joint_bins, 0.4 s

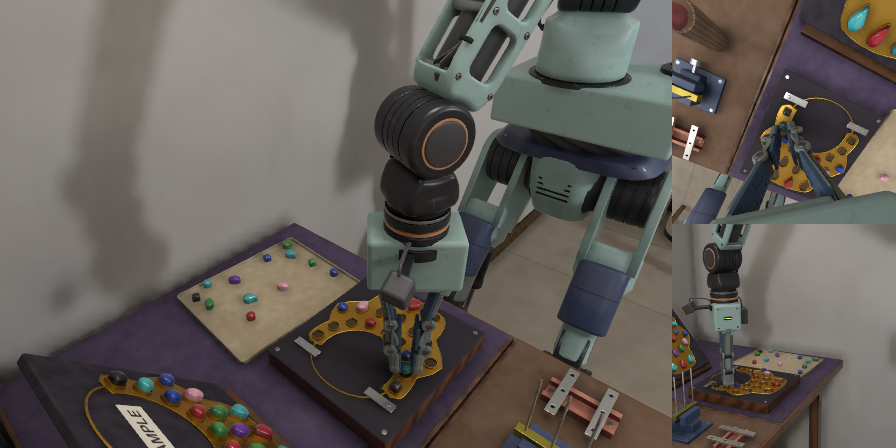R joints -21 52 -22 103 34 32 -64, 515 33 61, 0 0 -100, 65 -76 0, 12. Torso joints 352. Base. Camera 843 246 494, -60 -59 -54, -69 72 -3

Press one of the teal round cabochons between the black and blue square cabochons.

131 133 131 127 129 124 127 15 128 128 128 128
